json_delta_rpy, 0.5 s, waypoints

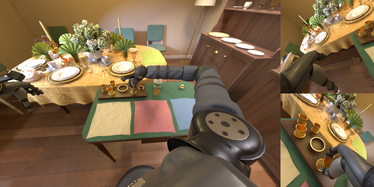R 573 -337 878, 0 1 -100, 98 -19 0, 31, tips 14 22 124, 24 67 125, 6 68 125, -10 43 56, -22 42 51. L 641 160 1023, 0 0 -100, -97 26 0, 96, tips 15 12 123, 21 -106 124, 4 -106 125, -13 -107 122, -28 -104 102. Base. Head -38 45. Camera 114 -50 1357, 56 -43 -71, -61 -79 0

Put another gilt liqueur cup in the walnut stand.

{"right": {"position": {"x": 0.1, "y": 0.1, "z": -9.2}, "grip": 0.17, "thumb": {"thumb_x": 1.6, "thumb_y": 18.1, "thumb_z": -4.1}, "index": {"index_x": -0.5, "index_y": -9.5, "index_z": -2.7}, "middle": {"middle_x": -0.2, "middle_y": -8.5, "middle_z": -2.8}, "ring": {"ring_x": -0.4, "ring_y": -0.5, "ring_z": 0.5}, "little": {"little_x": 0.7, "little_y": -0.8, "little_z": 0.8}}, "base": {"forward": 0.1, "left": 0.0, "turn_left": 0.0}}
